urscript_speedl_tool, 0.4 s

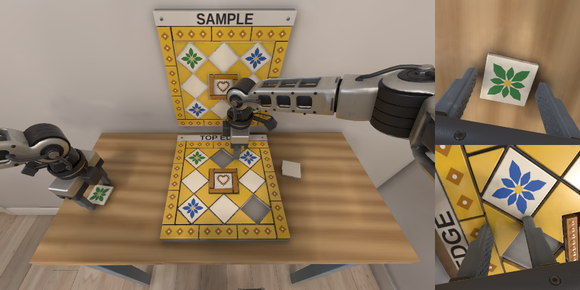R 59 468 386, 0 100 0, 0 0 -100, 35. L -331 483 246, 0 100 0, 14 0 99, 68. Base. Head -1 49. Camera 502, 0 75 66, 100 0 0

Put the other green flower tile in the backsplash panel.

speedl(in_tool([0.000, 0.000, 0.000, 0.00, 0.00, 0.00]), a=5) # right
rq_move(99) # right
speedl(in_tool([0.000, 0.000, 0.000, 0.00, 0.00, 0.00]), a=5) # left
rq_move(222) # left
set_base([0.000, 0.000, 0.000])
set_head([0.00, 0.00])
